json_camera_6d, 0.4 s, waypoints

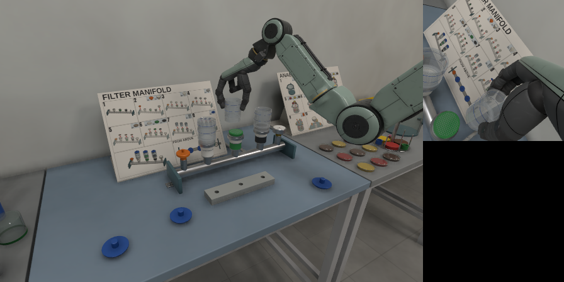R 76 -128 853, 0 90 43, -86 -22 45, 50, tips 19 21 149, 31 90 150, 8 91 150, -13 51 68. Camera 473, 0 -90 -43
{"arm": {"position": [0.076, -0.128, 0.853], "rotation": [-0.503, 0.376, -0.778, -0.865, -0.217, 0.453], "gripper": 0.050, "thumb": [0.019, 0.021, 0.149], "index": [0.031, 0.090, 0.150], "middle": [0.008, 0.091, 0.150], "ring": [-0.013, 0.051, 0.068]}}

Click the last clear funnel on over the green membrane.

{"arm": {"position": [0.081, -0.120, 0.793], "rotation": [-0.494, 0.378, -0.783, -0.869, -0.213, 0.446], "gripper": 0.035, "thumb": [0.022, 0.047, 0.143], "index": [0.030, 0.076, 0.147], "middle": [0.008, 0.078, 0.147], "ring": [-0.013, 0.051, 0.068]}}
